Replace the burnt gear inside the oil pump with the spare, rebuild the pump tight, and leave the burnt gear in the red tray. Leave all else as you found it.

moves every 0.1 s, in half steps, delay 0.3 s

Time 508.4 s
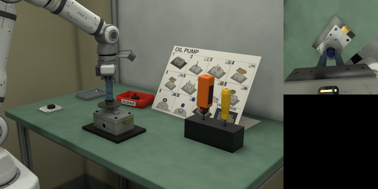C517 R468594545500600500501500400034e406494489

R500472498
R500448498500500500518
R498426500
R500422500500500500517
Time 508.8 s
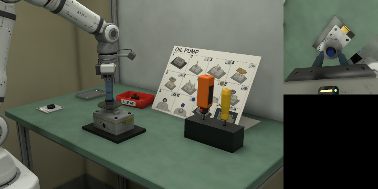C517 R468591545500600500501500400045e406494489

R500438500
R500464500
R500486500
hold
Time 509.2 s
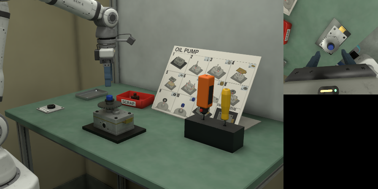C517 R468578545500600500501500400070e402493486

R500500500
hold
hold
hold
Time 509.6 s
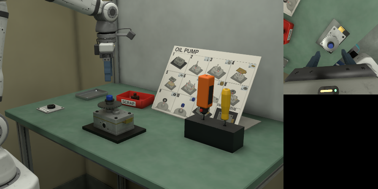C517 R468575545500600500501500400070e402492485

hold
hold
hold
hold
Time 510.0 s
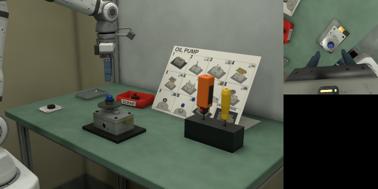C517 R468575545500600500501500400070e402492485

hold
hold
hold
hold
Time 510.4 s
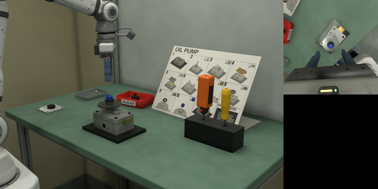C517 R468575545500600500501500400070e402492485

done
